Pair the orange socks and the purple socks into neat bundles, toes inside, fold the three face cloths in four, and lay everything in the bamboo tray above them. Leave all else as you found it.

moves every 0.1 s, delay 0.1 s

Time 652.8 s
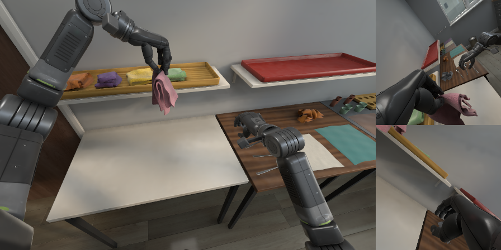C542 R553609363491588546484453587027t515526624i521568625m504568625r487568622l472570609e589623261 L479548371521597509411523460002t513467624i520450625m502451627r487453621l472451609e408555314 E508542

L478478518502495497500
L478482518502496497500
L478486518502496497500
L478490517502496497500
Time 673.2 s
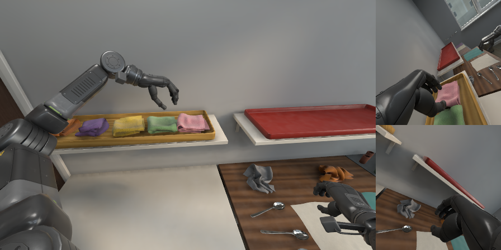C530 R606614324512588545523453585027t515526624i521568625m504568625r487568622l472570609e592627217 L482556385535593511411537472028t515475624i521432625m504431625r488431622l472429609e400557321 E534530

B465515565
B461516571
B459516574
B458516577
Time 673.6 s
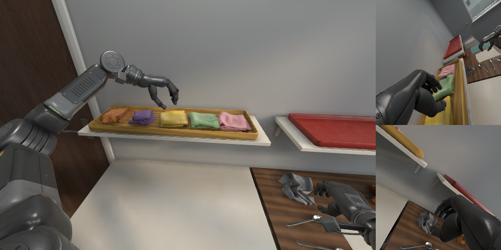C530 R606614325512588545523453585027t515526624i521568625m504568625r487568622l472570609e594627217 L483556385536593511411537472028t515475624i521432625m504431625r488431622l472429609e402557322 E534530

B459516576
B461515571
B464514565
B468513558
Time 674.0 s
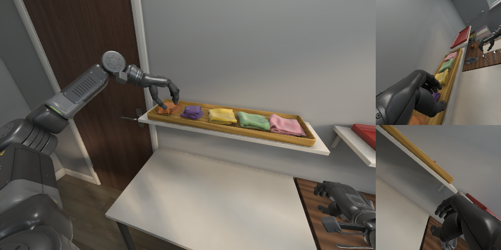C530 R607614325512588545523453585027t515526624i521568625m504568625r487568622l472570609e595627218 L484556386536593511411537472028t515475624i521432625m504431625r488431622l472429609e403557323 E534530

B475511548
B480508537
B488505523
B495503510
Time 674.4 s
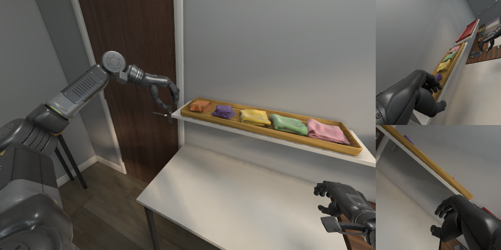C530 R607613325513588545523453585027t515526624i521568625m504568625r487568622l472570609e596627218 L484556386536593511412538472028t515475624i521432625m504431625r488431622l472429609e404557323 E534530

hold
hold
hold
hold
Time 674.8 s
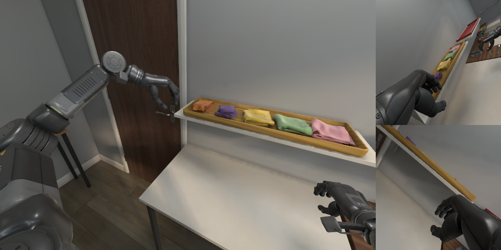C530 R607614325512588545523453585027t515526624i521568625m504568625r487568622l472570609e594627218 L483556386535593511411537472028t515475624i521432625m504431625r488431622l472429609e402557322 E534530

L498498497
hold
hold
hold
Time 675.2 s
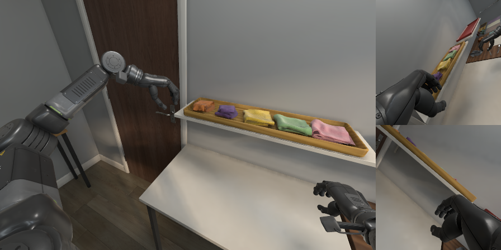C530 R607614325512588545523453585027t515526624i521568625m504568625r487568622l472570609e594627218 L483556386536593511411537472028t515475624i521432625m504431625r488431622l472429609e403557323 E534530

R501500499t500497500i500503500m500503500r500503500l500503500 L503503497500499500500t500502500i500498500m500498500r500498500l500498500
Rt500492500i500509500m500508500r500509500l500509500 L504508495500498500500t500508500i500492500m500493500r500493500l500493500
R500500498t500486500i500514500m500513500r500511500l501511500 L505512493501497499500t500513500i500487500m500487500r500489500l500489500
R500501498t500483500i500516500m500516500r500512500l500517500 L506514492501496499500t500516500i500484500m500485500r500487500l500484500
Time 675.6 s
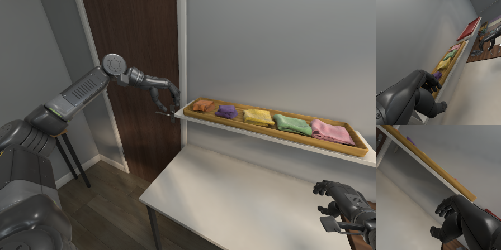C530 R606614325512588545523453585042t515519624i521576625m504575625r487576622l472578609e594627218 L484559385536593512412537470042t515482624i521424626m504425625r488424622l472422609e401557321 E534530

Rt500482500i500517500m500517500r500515500l501513499 L507515491501496499500t500518500i500483500m500483500r500485500l500483498
R501501499t500482500i500517500m500518500r500516500l500512497 L508516491500496500500t500518500i500483500m500482500r500482500l500485496
R501501499t500485500i500517499m500518500r500518499l500513494 L509517491500496500500t500515500i500483499m500482500r500480500l500487494
R501502499t500486499i500513499m500514500r500516500l499512495 L510518491500496499500t500514498i500487498m500486500r500487500l500490495
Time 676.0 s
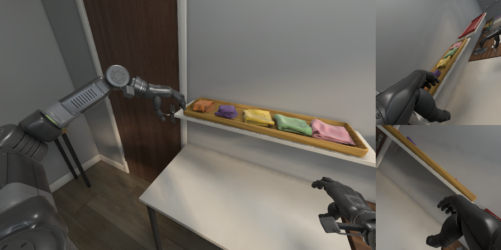C530 R607615325512588545523453585087t515496624i521598625m504598625r487595622l473593608e594627218 L487566382535592514414538465087t515504625i521402626m504402625r488402622l472402606e398558318 E534530

R500502499l499509496 L509519490501495499500r500492500
Rr500506500l499506497 L509520490501495499500r500496500
R500501499l499504498 L509521490501495499500
R500501499 L510521490500495499500
